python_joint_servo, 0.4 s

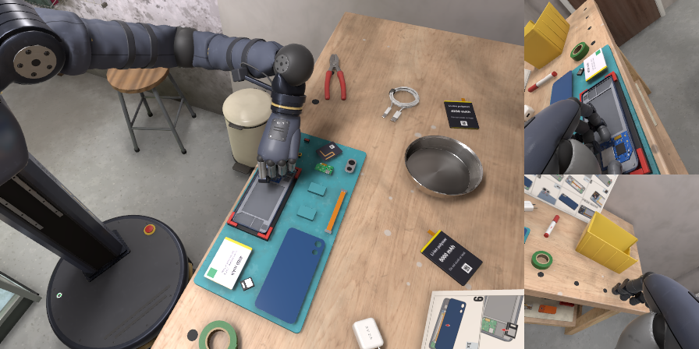R joints 124 17 -84 123 90 -96 105, 373 13 280, 0 0 -100, 100 0 0, 96, tips 15 -12 123, 21 106 124, 4 106 125, -13 107 122, -28 104 102. L joints -12 58 29 97 94 -91 -63, 387 475 27, 0 0 -100, -51 86 0, 14, tips 17 -26 106, 17 -67 108, 6 -43 74, -10 -40 65, -21 -39 59. Torso joints 688. Base. Camera 700 217 616, -45 33 -83, 66 75 -6
right.servo_j([2.160, 0.305, -1.473, 2.144, 1.569, -1.668, 1.836])
right.gripper.move(0.096)
right.move_thumb(0.015, -0.012, 0.123)
right.move_index(0.021, 0.106, 0.124)
right.move_middle(0.004, 0.106, 0.125)
right.move_ring(-0.013, 0.107, 0.122)
right.move_little(-0.028, 0.104, 0.102)
left.servo_j([-0.208, 1.019, 0.502, 1.702, 1.634, -1.583, -1.091])
left.gripper.move(0.014)
left.move_thumb(0.017, -0.026, 0.106)
left.move_index(0.017, -0.067, 0.108)
left.move_middle(0.006, -0.043, 0.074)
left.move_ring(-0.010, -0.040, 0.065)
left.move_little(-0.021, -0.039, 0.059)
torso.move(0.688)
base.move(0.000, 0.000, 0.000)

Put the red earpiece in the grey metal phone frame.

left.servo_j([-0.336, 0.918, 0.720, 1.783, 1.442, -1.464, -0.736])
left.gripper.move(0.009)
left.move_thumb(0.017, -0.030, 0.106)
left.move_index(0.018, -0.062, 0.108)
left.move_middle(0.006, -0.044, 0.075)
left.move_ring(-0.010, -0.040, 0.066)
left.move_little(-0.021, -0.039, 0.060)
